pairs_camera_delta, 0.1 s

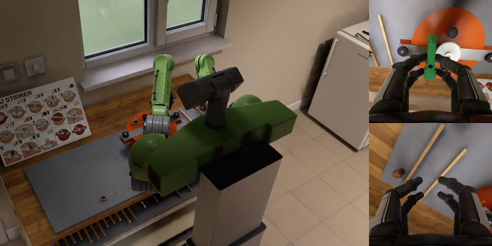R 77 -95 2020, -7 75 65, -28 61 -74, 30, tips 19 -23 147, 18 23 147, -18 23 147, -18 -23 147. L -106 -67 1833, -8 73 68, -80 36 -48, 11, tips 18 15 147, 18 -12 148, -18 -20 149, -18 19 148. Base. Camera 1367, 7 -75 -65

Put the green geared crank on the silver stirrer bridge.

R: position x=+0 y=+0 z=+0 index index_x=+0 index_y=+0 index_z=+0 middle middle_x=+0 middle_y=+0 middle_z=+0 ring ring_x=+0 ring_y=+0 ring_z=+0 | L: position x=+0 y=+10 z=+8 rotation rx=-0.1 ry=+0.0 rz=+0.1 grip=-11 thumb thumb_x=+0 thumb_y=-7 thumb_z=-3 index index_x=+0 index_y=+17 index_z=-7 middle middle_x=+0 middle_y=+13 middle_z=-4 ring ring_x=+0 ring_y=-18 ring_z=-7 | base forward=+0 left=+0 turn_left=+0.0
